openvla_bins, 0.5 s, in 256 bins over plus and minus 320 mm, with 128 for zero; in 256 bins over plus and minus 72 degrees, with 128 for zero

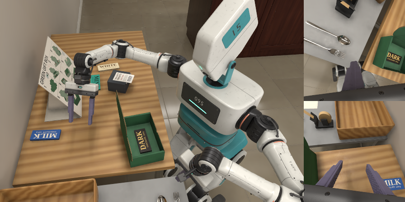R -309 85 1054, -10 97 22, -99 -12 6, 74. L 109 303 959, -27 48 83, -64 -74 22, 0. Base. Camera 1018, 4 -70 -71

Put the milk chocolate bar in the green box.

92 135 154 125 179 179 155 128 128 128 128 128 128 0 128 128 128
